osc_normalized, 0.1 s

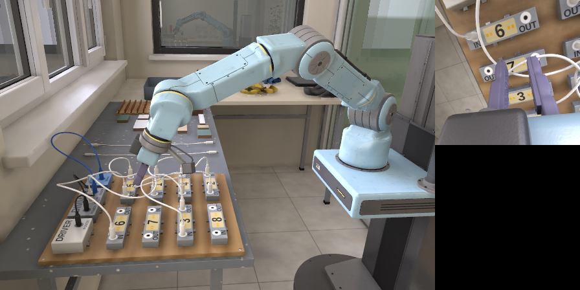R 743 267 141, 42 -5 -91, -12 -99 0, 21. Camera 641 968 500, -10 -92 -37, -99 10 2

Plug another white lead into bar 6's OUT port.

[-0.068, -0.155, 0.000, 0.012, 0.132, 0.016, 0.40]
